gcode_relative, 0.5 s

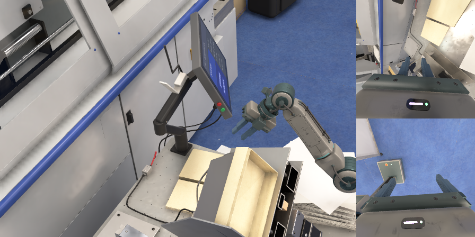R 353 -531 1251, 0 0 -100, 0 -100 0, 110. L 765 451 1135, 60 30 -74, -68 -29 -67, 30. Camera 145 1708 2443, 43 -62 -66, -87 -49 -10

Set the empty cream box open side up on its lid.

T1 G91 G1 X-0.1 Y0.4 Z0.2
T2 G91 G1 X-72.3 Y55.8 Z82.9 A2.5 B-10.2 C9.0 S30.0
